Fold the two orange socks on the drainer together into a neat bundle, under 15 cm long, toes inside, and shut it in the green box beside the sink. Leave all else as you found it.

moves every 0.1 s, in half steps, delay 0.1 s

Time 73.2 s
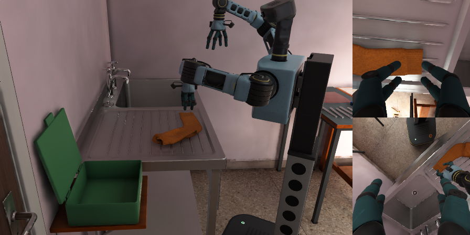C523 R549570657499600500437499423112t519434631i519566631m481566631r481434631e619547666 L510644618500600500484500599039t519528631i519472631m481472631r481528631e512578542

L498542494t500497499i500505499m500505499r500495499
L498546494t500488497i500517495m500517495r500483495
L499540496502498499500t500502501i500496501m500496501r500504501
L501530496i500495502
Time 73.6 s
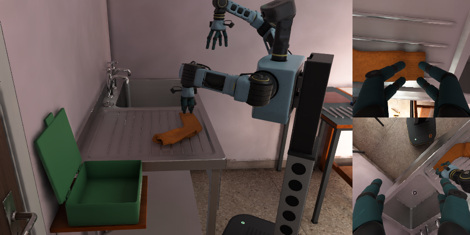C523 R549570657499600500437499423112t519434631i519566631m481566631r481434631e619547666 L509651618500600500484500599019t519519629i519483629m481483629r481517629e512581542

L503522497t500506502
L501512496
L501506497m500498501r500502501
hold
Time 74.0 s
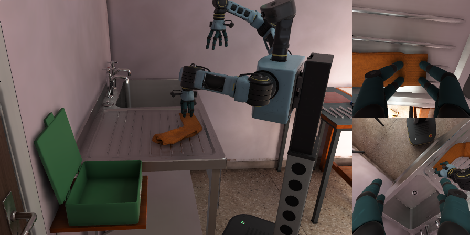C523 R549570657499600500437499423112t519434631i519566631m481566631r481434631e619547666 L509654617500600500483500599030t519523631i519477631m481477630r481523630e512584542

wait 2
Li500498500m500498500
L501504497
hold
Li500498500
L501502496t500502501m500498501
Lr500502501
Li500498501
Li500498501m500498501
Lr500502500
Lt500495500i500504500m500504500r500495500
L500504494i500505500m500505500
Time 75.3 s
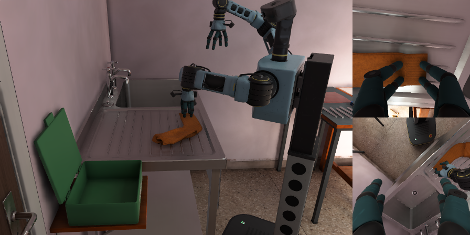C523 R549570657499600500437499423112t519434631i519566631m481566631r481434631e619547666 L509654617500600501483499599031t519524631i519476631m481477631r481524631e512584542

L501504491t500494500m500505500r500495500
L501502489t500495500i500505500m500505500r500495500
L503502489t500495500i500505500m500505500r500495500
L503504489t500495500i500505500m500505500r500495500
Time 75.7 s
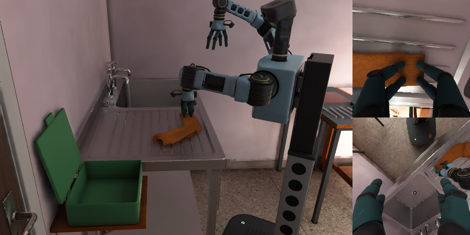C523 R549570657499600500437499423112t519434631i519566631m481566631r481434631e619547666 L509654616500600501483499599019t519517631i519481631m481482631r481518631e512583541

L503504489t500495500i500505500m500505500r500495500
L501502489t500495500i500504500m500505500r500495500
L501502489t500495500i500504500m500504500r500495500
L501504489t500495500i500504500m500504500r500495500
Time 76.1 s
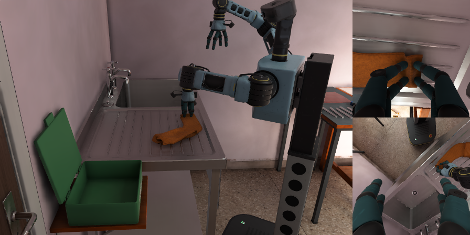C523 R549570657499600500437499423112t519434631i519566631m481566631r481434631e619547666 L509654615500600501483499599008t519511631i519487631m481488631r481513631e511583540

L503504489t500495500i500504500m500504500r500495500
L503502489t500496500i500504500m500504500r500495500
Lt500495500i500504500m500504500r500495500
L502504493t500495500i500505500m500505500r500495500
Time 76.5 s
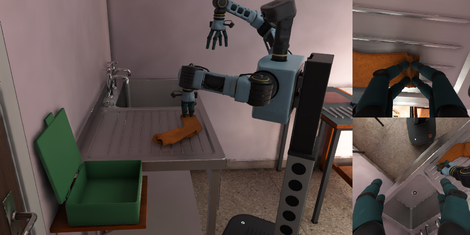C523 R549570657499600500437499423112t519434631i519566631m481566631r481434631e619547666 L510654614500600501483499599001t519507631i519489631m481491631r481508631e510583539

Lt500499500i500506500r500494500
Li500502499m500506499r500498499
Lm500505499
Lt500488495i500515493m500515493r500484492
Lt500480490i500527485m500526484r500472484
Lt500475484i500536476m500534475r500463474
